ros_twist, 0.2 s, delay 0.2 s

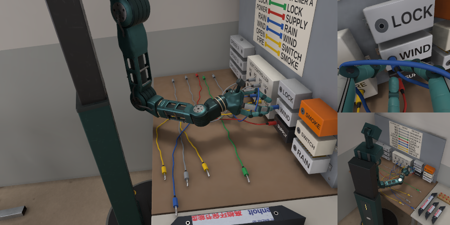R 468 -254 130, 88 -43 -21, -45 -59 -67, 28, tips 0 -23 153, 19 11 152, -19 11 153. Base. Camera -56 -872 605, 21 83 -52, 94 -31 -11

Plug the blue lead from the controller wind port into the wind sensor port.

twist: {linear: {x: -0.114, y: 0.021, z: 0.022}, angular: {x: 0.17, y: 0.59, z: -0.01}}
gripper: {position: 0.000}
thumb: {thumb_x: 0.000, thumb_y: 0.019, thumb_z: -0.007}
index: {index_x: -0.025, index_y: -0.015, index_z: -0.014}
middle: {middle_x: 0.027, middle_y: -0.013, middle_z: -0.012}
cmd_vel: {linear: {x: 0.000, y: 0.000}, angular: {z: 0.00}}
